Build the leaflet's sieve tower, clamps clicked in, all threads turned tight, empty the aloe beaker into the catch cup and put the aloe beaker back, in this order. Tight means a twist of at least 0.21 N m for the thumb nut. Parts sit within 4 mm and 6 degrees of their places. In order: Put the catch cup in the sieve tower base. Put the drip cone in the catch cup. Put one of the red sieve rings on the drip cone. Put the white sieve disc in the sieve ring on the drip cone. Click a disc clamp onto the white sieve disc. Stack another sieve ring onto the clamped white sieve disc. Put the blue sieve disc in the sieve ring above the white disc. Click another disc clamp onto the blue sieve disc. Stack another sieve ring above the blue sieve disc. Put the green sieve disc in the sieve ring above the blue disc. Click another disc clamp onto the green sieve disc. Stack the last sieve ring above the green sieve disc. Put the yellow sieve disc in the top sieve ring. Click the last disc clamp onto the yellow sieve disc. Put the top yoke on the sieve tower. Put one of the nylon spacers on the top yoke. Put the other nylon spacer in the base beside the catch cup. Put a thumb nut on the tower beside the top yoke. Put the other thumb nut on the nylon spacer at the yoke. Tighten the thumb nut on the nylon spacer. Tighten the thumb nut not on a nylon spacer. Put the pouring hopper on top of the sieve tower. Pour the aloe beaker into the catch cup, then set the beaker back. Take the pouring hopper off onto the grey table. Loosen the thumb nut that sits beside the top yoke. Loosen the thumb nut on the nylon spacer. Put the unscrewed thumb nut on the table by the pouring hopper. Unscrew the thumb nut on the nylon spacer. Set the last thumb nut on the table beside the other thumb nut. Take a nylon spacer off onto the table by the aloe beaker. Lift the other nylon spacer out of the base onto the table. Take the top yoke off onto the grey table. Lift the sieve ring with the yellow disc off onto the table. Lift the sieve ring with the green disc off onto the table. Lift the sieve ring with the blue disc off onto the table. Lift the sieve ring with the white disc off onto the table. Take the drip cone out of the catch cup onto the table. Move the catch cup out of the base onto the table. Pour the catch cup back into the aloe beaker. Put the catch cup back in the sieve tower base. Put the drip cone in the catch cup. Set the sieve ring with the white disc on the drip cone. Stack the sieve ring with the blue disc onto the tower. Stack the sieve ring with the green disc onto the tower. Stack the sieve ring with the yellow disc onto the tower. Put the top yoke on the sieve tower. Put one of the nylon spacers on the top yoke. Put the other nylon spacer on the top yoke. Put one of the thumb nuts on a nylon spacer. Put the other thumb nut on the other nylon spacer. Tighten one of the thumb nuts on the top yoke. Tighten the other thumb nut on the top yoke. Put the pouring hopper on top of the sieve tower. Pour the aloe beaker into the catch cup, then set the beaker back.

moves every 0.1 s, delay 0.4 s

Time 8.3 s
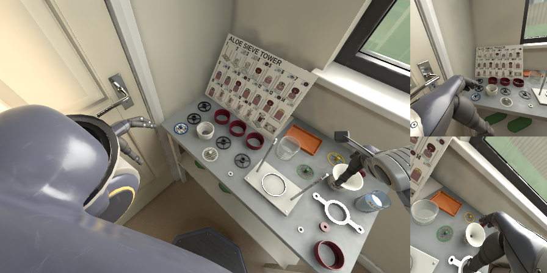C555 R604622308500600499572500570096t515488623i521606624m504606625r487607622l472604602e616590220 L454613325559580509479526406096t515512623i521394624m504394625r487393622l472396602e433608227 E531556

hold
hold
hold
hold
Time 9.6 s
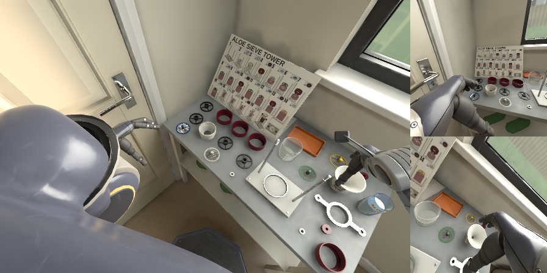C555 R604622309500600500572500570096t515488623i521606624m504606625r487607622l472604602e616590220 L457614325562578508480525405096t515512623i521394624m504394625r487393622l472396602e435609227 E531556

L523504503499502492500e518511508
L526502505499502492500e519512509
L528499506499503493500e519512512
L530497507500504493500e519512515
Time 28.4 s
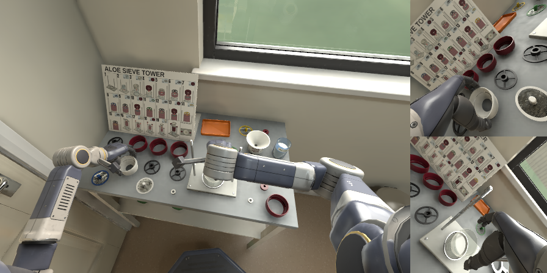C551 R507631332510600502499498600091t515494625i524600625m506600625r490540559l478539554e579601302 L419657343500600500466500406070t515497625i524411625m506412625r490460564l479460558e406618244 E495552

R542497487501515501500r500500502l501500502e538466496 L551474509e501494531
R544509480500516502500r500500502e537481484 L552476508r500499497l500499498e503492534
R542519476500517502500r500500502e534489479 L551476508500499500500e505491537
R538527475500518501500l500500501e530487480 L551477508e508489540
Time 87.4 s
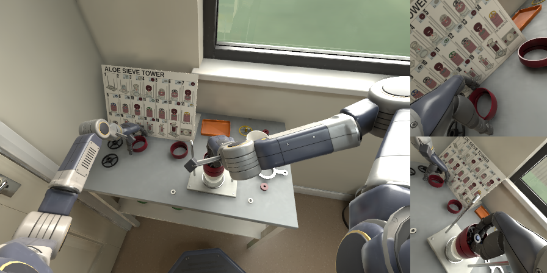C551 R506626330498600506478494597015t515533624i524563625m506563624r490543556l478542551e588555315 L423659371500600500467500406092t515507624i524400625m506400625r490460566l479461560e407612270 E495552

R501492499l501500500 Lt500491501i500504501m500504500r500500497l501500497
R501481500500498500500t500498500e503484497 L501498499t500488500i500508500m500507499
R502472501500496500500t500498500r500499502l501498503 L501494499r500500497
R505471507499493500500t500497500m500500501r500498506l501498506 L505484498500501501500m500506500r500500497l501499497
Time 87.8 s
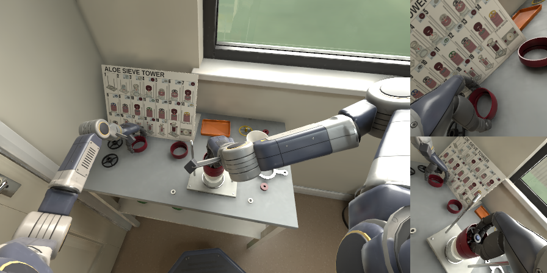C551 R506627330498600506478493597018t515531624i524565625m506564624r490543556l477542551e588555315 L423660371500600500467500406075t515498625i524408626m506409625r490460566l478461560e407612270 E495552

R509477514499491499500m500501501r500498504l500499504 L511475497t501489500
R515490523499489499500r500498506l500500502 L524470494500501500500r500500497
R518503528499488500500r500499505l500500502e523493479 L536470491500502500500r500500497l500500498
R519511530500488500500e518497483 L544473489500502500500
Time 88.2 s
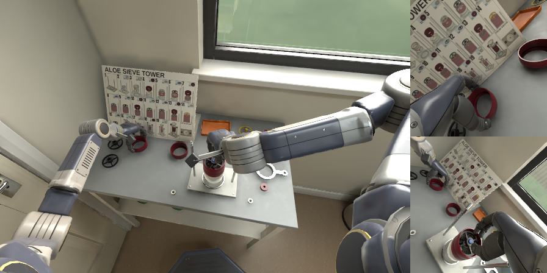C551 R507619331498600506473494596021t515529624i524565625m506565624r490543557l478540552e590550314 L423659371500600500466500406070t515496625i524411626m506411625r490460563l479461557e407612270 E495552

R518515528500488500500e512499488 L546475488500502500500i499505500r500499497l500500498
R516517526500488500500r500500501l501500502 L547477488e505497511
R515517524500489499500r500500501 L547479488499502500500
R513516521500490499500 L547479487r499499499l500499499
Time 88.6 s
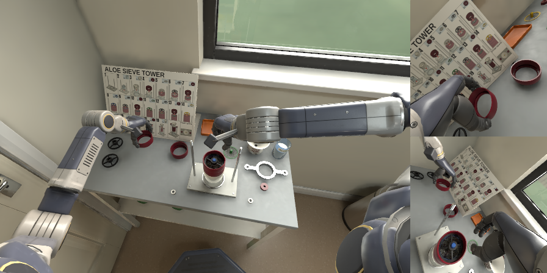C551 R513616342498600504458496591023t515528624i524565625m506566625r490540564l478540556e599542306 L435646369500600500464500407070t515496625i524411625m506410625r490460559l479460554e407611271 E495552

R511515519500491500500l500500501 L547479487500502500500
R510515517500491500500 L546478488500502499500
R509515515500492499500 L546477488500502499500t500490500r500498499l500499499
R508515514500493499500 L545476487500502500500e514487524
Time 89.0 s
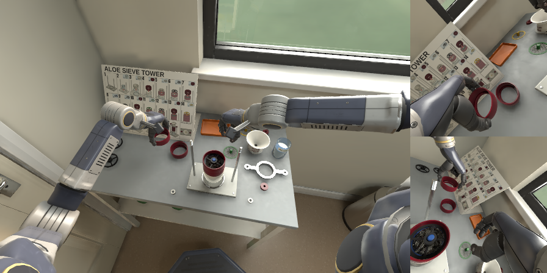C551 R520623353499600503443497582023t515528624i524565625m506566625r490540566l479540558e603542302 L456636364499600499462499408070t515496625i524411625m506410625r491459557l479460552e409610275 E495552

R506516513500493500500 L545476486500502500500e516485525
R505518511500492500500 L544476484e519486524
R505520510500492499500 L543476480
R505523507500491499500 L538481472
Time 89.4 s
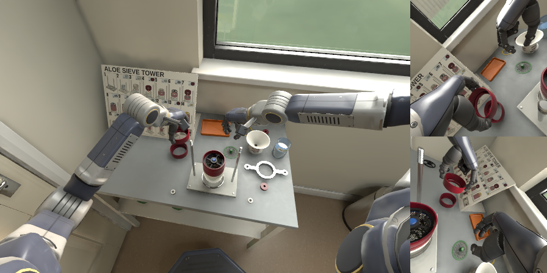C551 R524630361499600502433498574023t515528624i524565625m506566625r490540566l478539559e601543303 L476626359500600500459500409070t515496625i524411625m506411625r490458556l478459551e415608283 E495552

R502526503500490499500e498534501 L532488464
R500531497500489499500e497534499 L524497459
R499533492500488499500e496534498 L516503458
R498528491500490499500e496529497 L509505466
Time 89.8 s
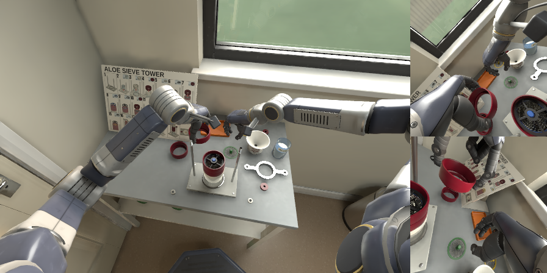C551 R526638366499600501425499566023t515528624i524565625m506566625r490540566l478539559e601553304 L495616351500600500458500409070t515496625i524411625m506411625r490457556l478458551e423602293 E495552

R498519493500493499500 L505503478
R499509497 L502501489
hold
R499499499
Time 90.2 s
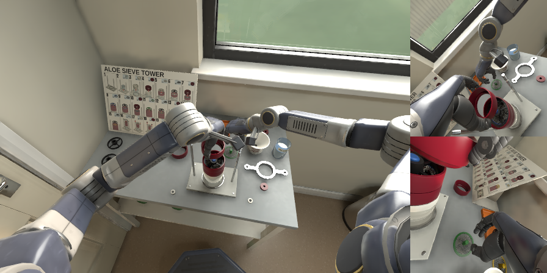C551 R527652365500600500415500553023t515528624i524565625m506566625r490540566l478540559e601567304 L505615335500600500458500409070t515496625i524411625m506411625r490457556l478458551e429604294 E495552

hold
hold
hold
hold
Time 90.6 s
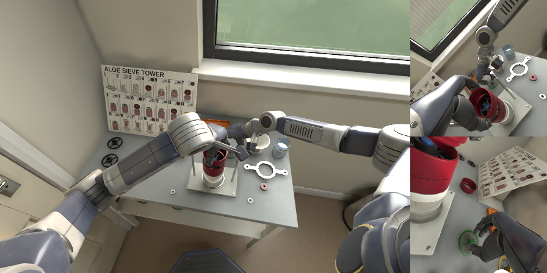C551 R526656364500600500413500549023t515528624i524565625m506566625r490540566l478539559e600573303 L506616331500600500458500409070t515496625i524411625m506411625r490457556l478458551e430606292 E495552

L498500499
R498499499
hold
Lt499489500
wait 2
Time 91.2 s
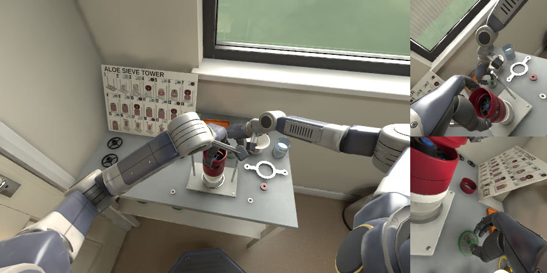C551 R526656364501600500413501549023t515528624i524565625m506566625r490540566l478539559e600573303 L506616331500600500458500409070t515496625i524411625m506411625r490457556l478458551e430606292 E495552

R500505498 L498503499
R500510497 L497507498500500501500
R500511497500500501500 L498508498
R500509498 L499508499
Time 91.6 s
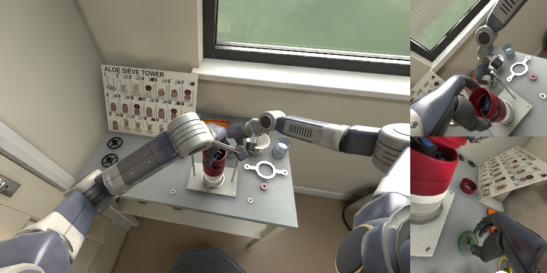C551 R526656364501600500413501549023t515528624i524565625m506566625r490540566l478539559e600573303 L506616331500600500458500409070t514496625i524411625m506411625r490457556l478458551e429606292 E495552

R500505499 L500507500
L501506500
hold
hold
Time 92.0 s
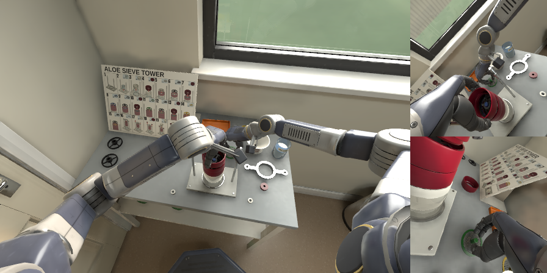C551 R526660363500600500413500549023t515528624i524565625m506566625r490540566l478539559e599576302 L505619331499600500458499409070t514496625i524411625m506411625r490457556l478458551e429607291 E495552

R499500499t500503500i500496500m501496500 Lt501492500i500503500m500504499
Rt500504500i500495500m501495500 L500500499t500497500i500501500m500501500
R500500499i500495500m500495500 L500498499t500501500i500499500m500499500
Rt500503500i500495500m500495500 L499494499t500502500i500498500m500498500
Rt500503500i500495500m500495500 L499483499t500503500i500497500m500497500
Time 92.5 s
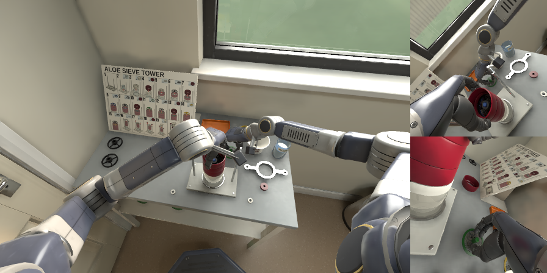C551 R526661363499600500413500549023t515528624i524565625m506566625r490540566l478539559e599577302 L506621331499600500458499409070t514496625i524411625m506411625r490457556l478458551e429608290 E495552

Rt500503500i500495500m500495500 L497474499501499500500t500504500i500496500m500496500e502486514
Rt500503500i500494500m500495500 L489476503501497500500t500506500i500493500m500493500r500502504l500501504e496487511
Rt500504500i500494500m500494500 L478484508500496500500r500501504l500501503
Rt500501500i500498500m500499499 L464495513499494499500t501503500r500502507l501502506
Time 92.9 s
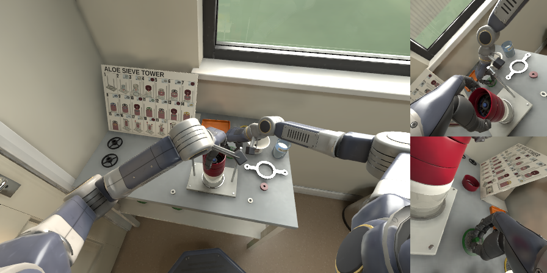C551 R526661363500600500413500549013t515532624i524560625m506560625r490540566l478539559e599577302 L506620331499600500458499409073t514498624i524410625m506409625r490457556l478458551e429608290 E495552

Rt500505499i499499499m499498498r500500499 L454505517500493500500l500500503
R499498499t501510497i499498498m499496497r500500497l500500498 L450513518500493500500r500500504l500500503
R499494499t501508497i499498498m500496498l501500497 L451517518500492500500r500500502l500500502e475512473
R500482498t501508498i499496499m500495498r500500497e503486502 L451518518500492500500r500500502e478511473
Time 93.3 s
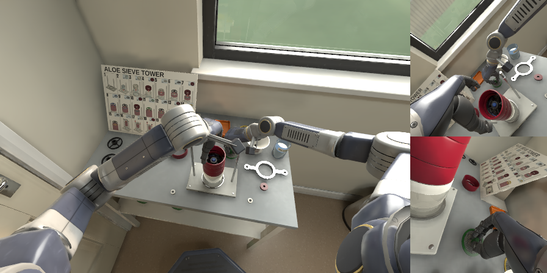C551 R526661363499600500413500549006t515534624i524554626m507555626r490540566l478539559e599577302 L501611333499600500462500408086t514504624i524403625m506403625r490459559l478459553e427603294 E495552

R501469496t500507498m500494498r500500497l501501498e507477501 L452519518500492500500e483510473
R502458493l500500498e511470498 L452520518501492500500r500500502l501500501e487510474
R503450491r500500497l500500498e513465495 L452520518501492501500e489508477
R503447489500501500500e512464493 L453521518500492500500e492506481
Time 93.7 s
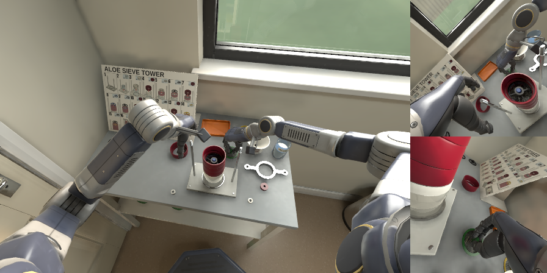C551 R526660363500600500413500549004t515536624i523554625m506556625r490540564l478540557e600577302 L481616341500600500472500404088t515505624i524402625m506402625r490459564l478460557e417608284 E495552

R502447487t500510497r500501497l500501498e511465491 L454522518500492500500l500501501e494505483
R497449483500501500500t500511497i499496498m499494497l500501498e508465491 L453522518501492500500e494504486
R492452479i499495498r500501498l500501498e505464491 L453522518501493500500
R484457474499501500500r500501498l500501498e500466494 L454523518500493500500
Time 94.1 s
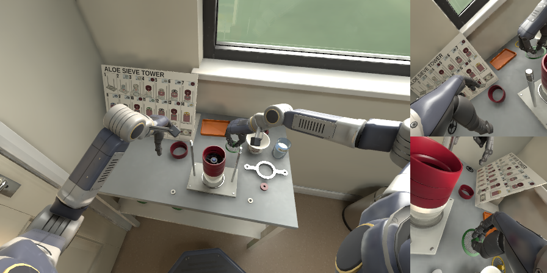C551 R527643361500600500413500549004t515535624i523553626m506555626r490540561l479540555e604563301 L460625349499600500484500401088t515505624i524402625m506402625r490459566l479460559e411613272 E495552

R477463470m500493497e500480496 L454522518500492501500
R472474467i499496498e498496501 L453522518501492501500
R471483466500501500500r499501499e497504505 L453521518501492500500
R471495468e494507510 L453521518501492500500
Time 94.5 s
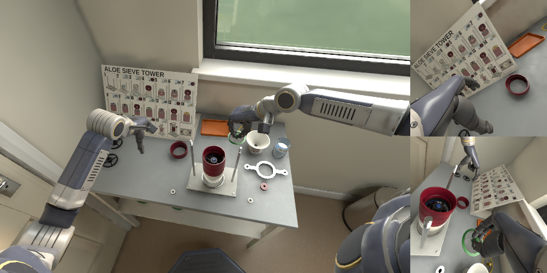C551 R527621354500600501414500551003t515536624i523553625m506555626r490541558l478541552e608547296 L439635357500600500495500400088t515505624i524402625m506402625r490459566l479461560e408614266 E495552

R473504472 L454520518501492500500
R479507478499501501500t499509497i500497499m500494497r500501500 L456521517500492500500
R486506485t499507498i500498500m500495498 L459519516500493500500
R494503492 L469514512501496501500
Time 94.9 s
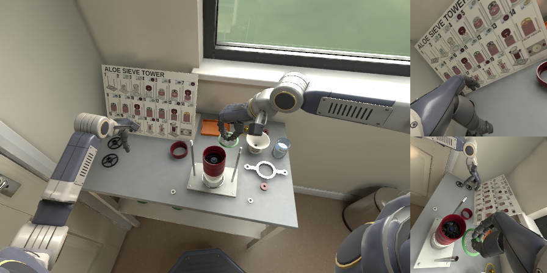C551 R516609341500600500414500552003t515536624i523553625m506555626r490542556l478542551e608542296 L419645366500600499507499400088t515505624i524402625m506402625r490459566l479461560e406613265 E495552

L481508507501498501500
R501499498m499494497 L492502503
L498500500
hold
